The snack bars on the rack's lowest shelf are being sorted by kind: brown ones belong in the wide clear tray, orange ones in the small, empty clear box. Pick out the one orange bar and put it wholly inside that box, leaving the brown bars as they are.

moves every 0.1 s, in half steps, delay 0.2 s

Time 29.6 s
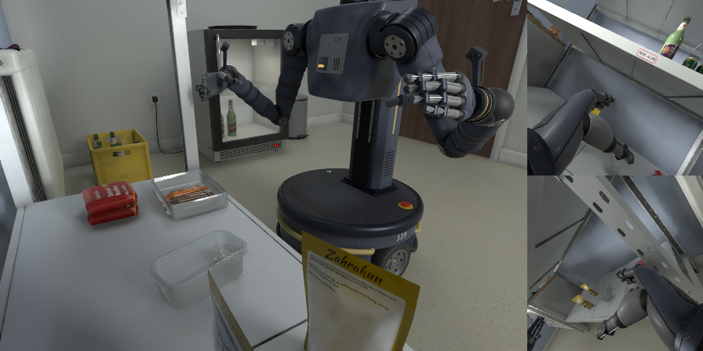C521 R466524507548511413413503452096t515488623i521606624m504606625r487607622l472604602e514567602 L556517392401510509512542590096t515512623i521394624m504394625r487393622l472396602e633562474

hold
Lm500502500
Li498500500m500519499r500511501l500502501
Li496500500m500544485r500542494l502524507
Li495500500m502555462r502564467l506554496
Lm502542456r503552448l507562468
Li498500500m502518468l504538454
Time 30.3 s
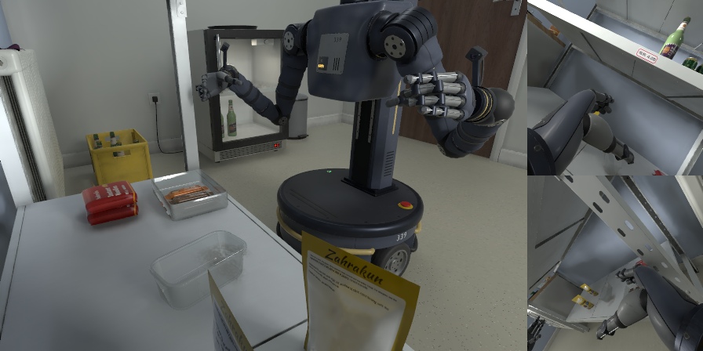C521 R466524507548511413413503452096t515488623i521606624m504606625r487607622l472604602e514567602 L556517392401510509512542590081t515512623i517394624m504438610r488436614l474422609e633562474

Ll501512464
Lm500501494l500500484
Lt500499500i500501500m500500496r500499495l501500494
L496502502498500498500t500491501i500509501
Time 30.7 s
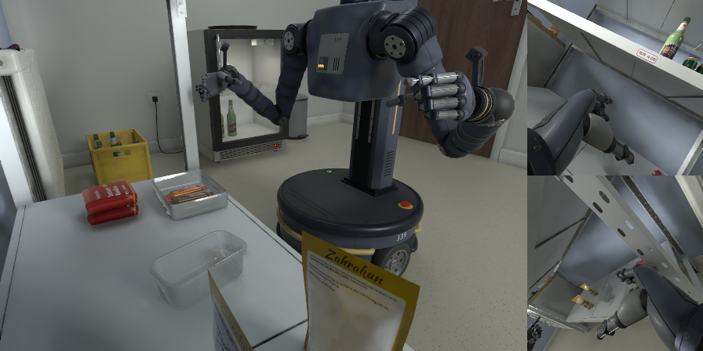C521 R466524507548511413413503452096t515488623i521606624m504606625r487607622l472604602e514567602 L556517392401510509512542590072t515512623i516395624m506456578r490461571l478461563e633562474

L488508505492502496500t500487501i500512501m500500498
L473516512482506493500t500485501i500515501
L457526516473508487500t500487500i500514500
L443534525465508482500t500487500i500513500
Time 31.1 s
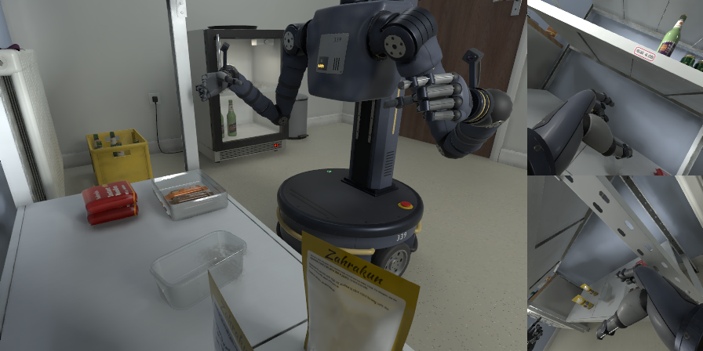C521 R466524507548511413413503452096t515488623i521606624m504606625r487607622l472604602e514567602 L553519394401513510515548587053t515500624i516407625m506456574r490460567l479461560e631564473

L432538532457510478500t500486500i500512500e485508491
L426538536453512479500t500494500i500505500r500500499e497502484
L426540540453514479500t501482498i501517498m500500498r500500497l500499498e489506485
L424538544453514481500t500498500i500503500m501500500r500500499l500499500e475510489
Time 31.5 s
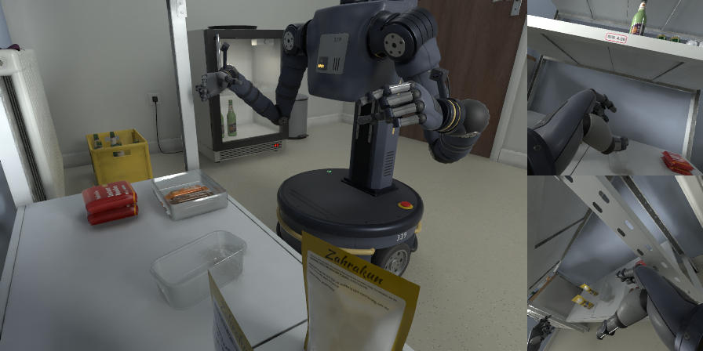C521 R466524507548511413413503452096t515488623i521606624m504606625r487607622l472604602e514567602 L539527400405530511529568567030t515485624i516422625m506456574r490460566l479461560e627566471

L422536546453512481500t499498500i499501500m500500501r500500501e473512489
L423536548451512481500t499504501l500500501e475510487
L421536551451514483500r500500501
L419534555453516483500
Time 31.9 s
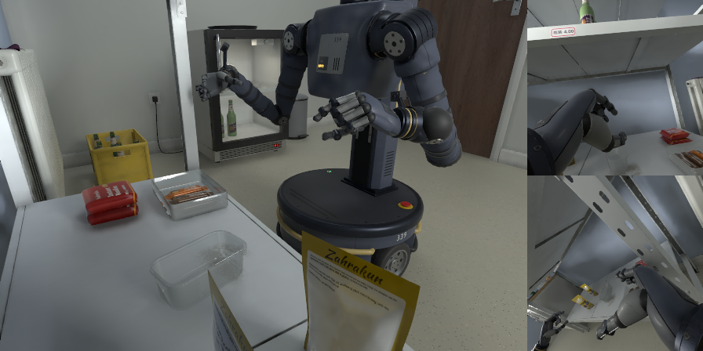C521 R466524507548511413413503452096t515488623i521606624m504606625r487607622l472604602e514567602 L523536410412546506545582536024t515480624i515426625m506456574r490460566l479460559e622568469

L419534557453514483500
L419532559453514483500
L419532559453516483500
L419532561453518483500e456510470
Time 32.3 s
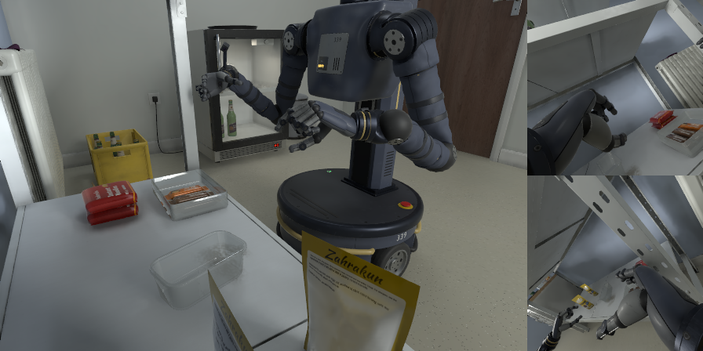C521 R466524507548511413413503452096t515488623i521606624m504606625r487607622l472604602e514567602 L506544422418557496557582501025t515481625i515426625m506456575r490460566l479460559e616570465

L419532561455518485500e447510477
L419532561457518484500e441510479
L421534563457518482500e435508480
L421534563457518482500e429508482
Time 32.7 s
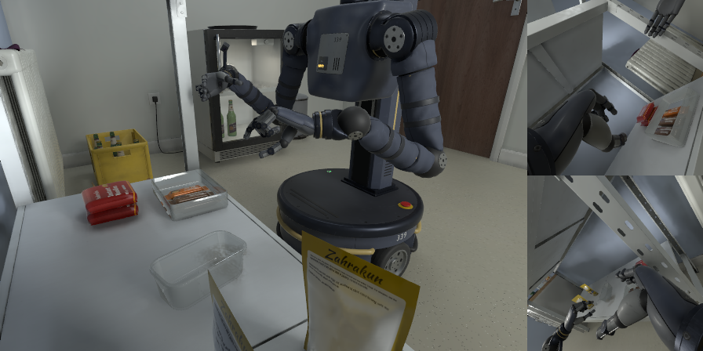C521 R466524507548511413413503452096t515488623i521606624m504606625r487607622l472604602e514567602 L489551435424564486564569466025t515481625i515426625m506456575r490460566l479460559e604572459

L419534563459518482500e427502478
L419536563459520480500e428492460
L421538561461520478500e422490462
L423544556463518478500e418484461
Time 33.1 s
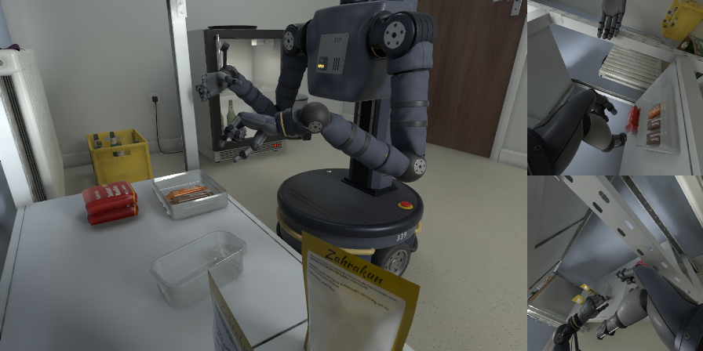C521 R466524507548511413413503452096t515488623i521606624m504606625r487607622l472604602e514567602 L474558447429566476565549442025t515481625i515426625m506456575r490460566l479460559e593573456

L423546554463518476500e414476459
L434544546467516478500e419470456
L446540535473512481500e430470464
L461532522481510485500e448474473
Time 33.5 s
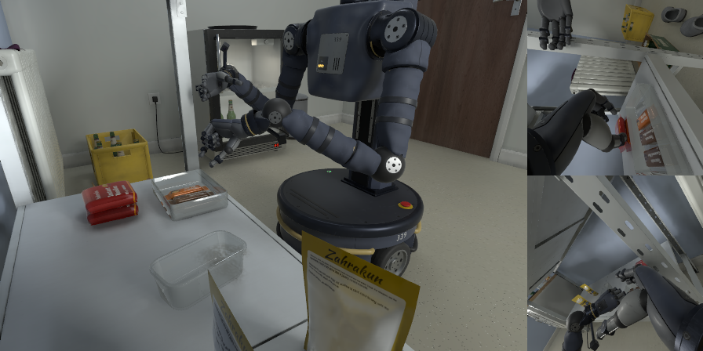C521 R465524507548511413413503452096t515488623i521606624m504606625r487607622l472604602e514567602 L456568460437569464560515422025t515481625i515426625m506456575r490460566l479460559e571568446

L475520513489506491500e465480480
L488512507496502494500e481488487
hold
hold
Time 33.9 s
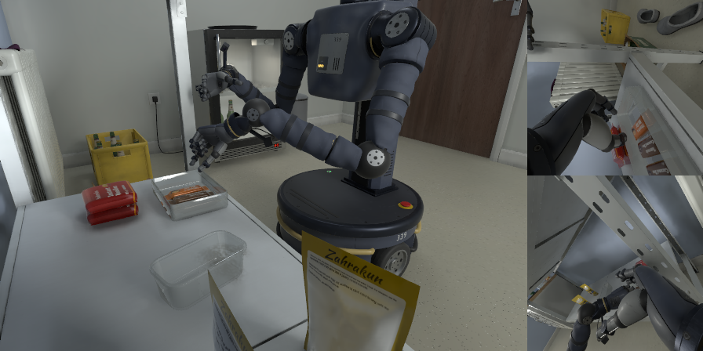C521 R466524507548511413413503452096t515488623i521606624m504606625r487607622l472604602e514567602 L450574463441570460557501418025t515481625i515426625m506456575r490460566l479460559e563564442

L500502498
L496520492504502496500
L491538486506502494500
L487546489506500494500
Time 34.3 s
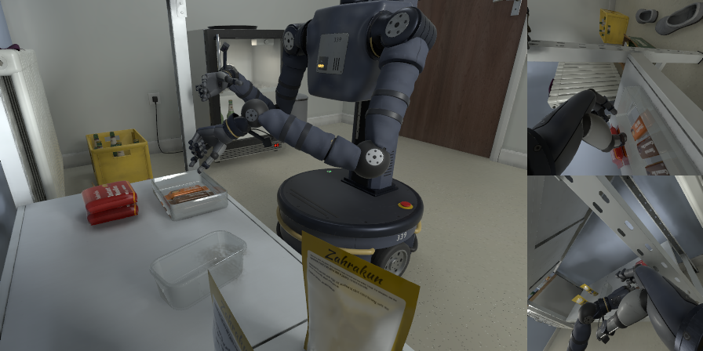C521 R466524507548511413413503452096t515488623i521606624m504606625r487607622l472604602e514567602 L450574463441570460557501418025t515481625i515426625m506456575r490460566l479460559e563563442

L490546493504500494500
L494536496504500496500
L496526498
L496518502500498500500
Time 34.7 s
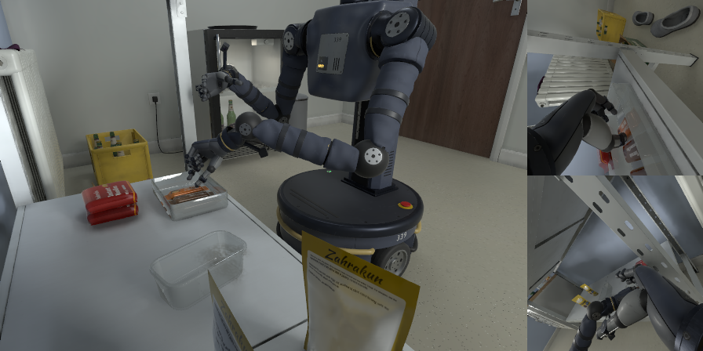C521 R465524507548511413413503452096t515488623i521606624m504606625r487607622l472604602e514567602 L448584461445575463557501418025t515481625i515426625m506456575r490460566l479460559e562563441

L496512504500494500500e498502504
L496510506500494500500e498498498
L498510504500494500500e498498498
L500512504500494500500e500502502
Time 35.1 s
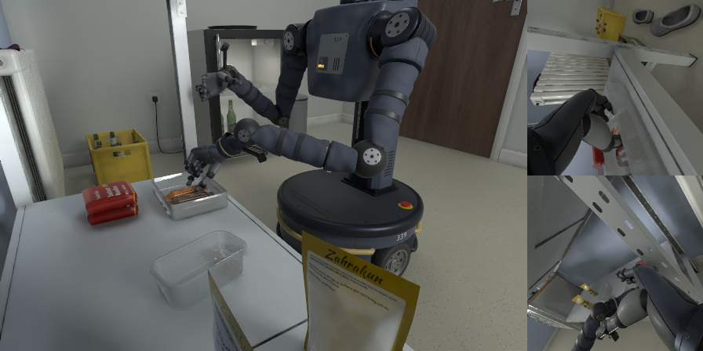C521 R466524507548511413413503452096t515488623i521606624m504606625r487607622l472604602e514567602 L447588461446575462559502419025t515481625i515426625m506456575r490460566l479460559e562563442

L500510502e500504506
hold
hold
hold
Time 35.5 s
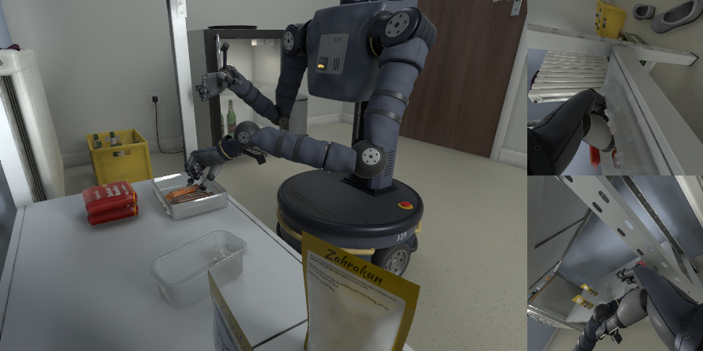C521 R466524507548511413413503452096t515488623i521606624m504606625r487607622l472604602e514567602 L447590462447575460561502421025t515481625i515426625m506456575r490460566l479460559e561563442

Lt500494500i500504501
Li500504500
Lt500494500i500505500
Lt501495500i500506500
Lt500498499i500503499
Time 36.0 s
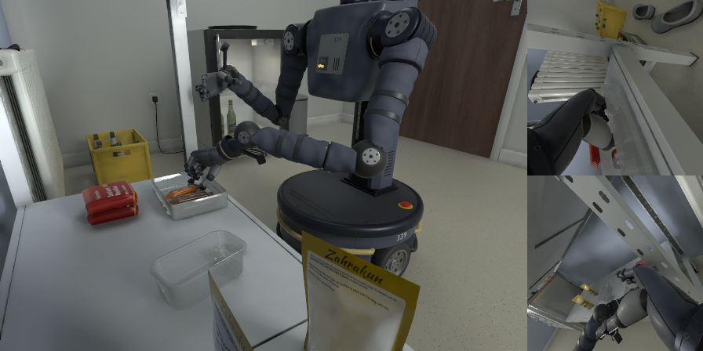C521 R466524507548511413413503452096t515488623i521606624m504606625r487607622l472604602e514567602 L447590462447575460561502421018t515476625i515430626m506456575r490460566l479460559e561563442

Lt501493498i501507498m500500498r500500498l500500499
Lt501489497i501511497m500500497r500500497l500500497
Lt501487497l501500497
L500496500t501491498i501508498m500500497r500500497
L500486500t501493499i501507499m500500497r500500497l501499498
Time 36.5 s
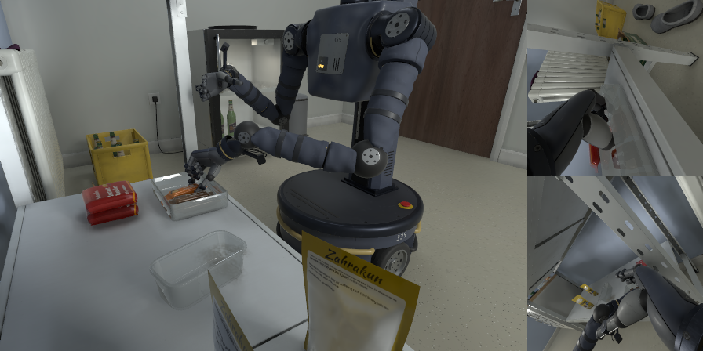C521 R466524507548511413413503452096t515488623i521606624m504606625r487607622l472604602e514567602 L447590462447575460561501421016t515475624i515431625m506456572r490460564l478460558e561563442

L500468500m500500497l500500498
L500450500t500493499m500500497r500500497l500500498
L503434488500498500500m500500497r500500497l500500498
L508424467
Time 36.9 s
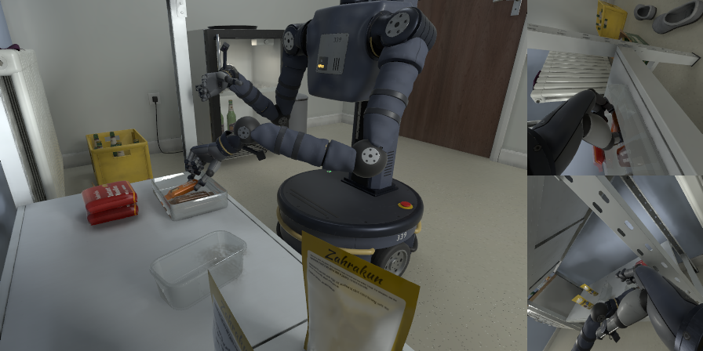C521 R466524507548511413413503452096t515488623i521606624m504606625r487607622l472604602e514567602 L447584462447575460561502421017t515475624i515431625m506456568r490460561l479460555e560562441

L517430445500496500500m500500497r500499498l500499498
L524446423500496500500t500492498
L529462406500494500500m500499498
L530472400500494500500i501508498m500499498r499499499l500499499
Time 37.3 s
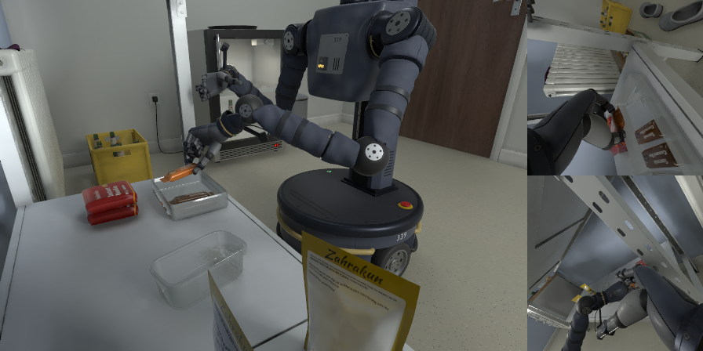C521 R465524507548511413413503452096t515488623i521606624m504606625r487607622l472604602e514567602 L450571453448575459563502422017t515475624i515431625m506456565r491460558l479459553e560559436

L530480400502494498500t500493499i500507499m500499499e536480456
L530486398502494498500r499499499
L532492398502494496500i501507499r500499499
L532494398502494496500
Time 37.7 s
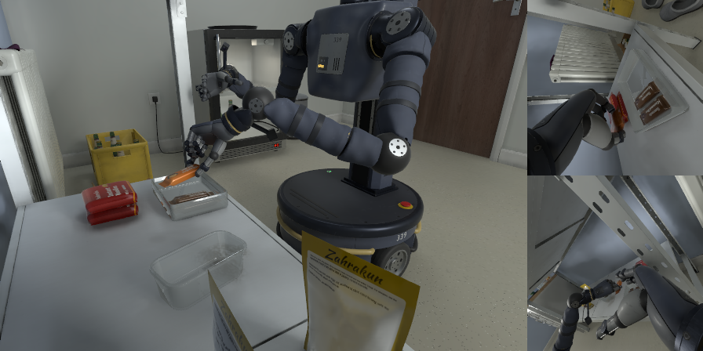C521 R465524507548511413413503452096t515488623i521606624m504606625r487607622l472604602e514567602 L457565429451576457567502426017t515475624i515431626m506455563r490458557l478458552e569553422

L530496398504494496500
L530496396506494494500
L530500396506494492500
L530504398508494492500
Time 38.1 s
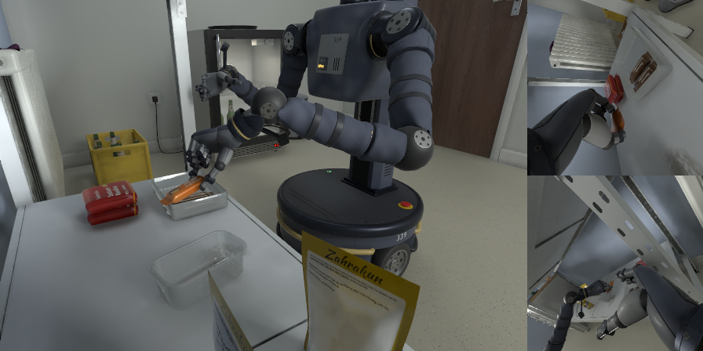C521 R466524507548511413413503452096t515488623i521606624m504606625r487607622l472604602e514567602 L463564410454578457569501428017t515475624i516430626m506455564r490458556l478458551e574549416

L530504398508494492500
L530506400509494489500
L527508410509494489500
L522512427509494489500
